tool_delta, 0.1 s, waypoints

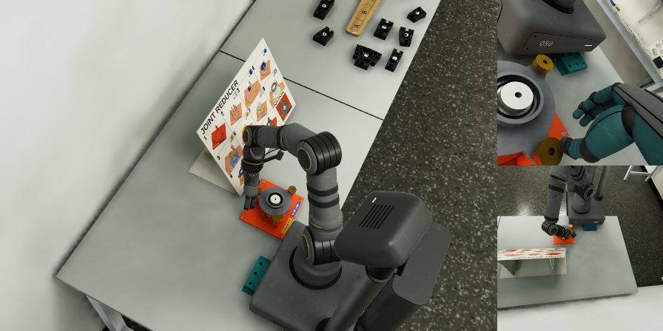R 76 1519 771, 0 100 0, -17 0 -99, 28, tips 14 23 104, 18 63 105, 3 63 105. Base. Camera 1598, 4 86 51, 100 -4 0

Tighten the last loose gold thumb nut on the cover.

R502477501500500500507t495493500i500500501m500500501 B501500499
